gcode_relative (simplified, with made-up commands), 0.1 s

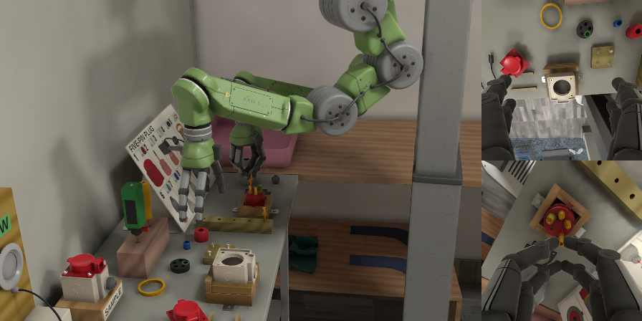R 401 -56 897, 0 0 -100, 72 70 0, 4, tips 18 -10 147, 18 10 147, -18 5 146, -18 -7 146. L 376 374 1007, 0 0 -100, 0 -100 0, 126, tips 18 74 147, 18 -74 147, -18 -74 147, -18 74 147. Base. Camera -68 1493 1582, 28 -89 -37, -96 -28 -4

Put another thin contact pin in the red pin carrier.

T1 G91 G1 X-0.1 Y-0.4 Z-7.9 A0.0 B0.0 C0.0 S0.0
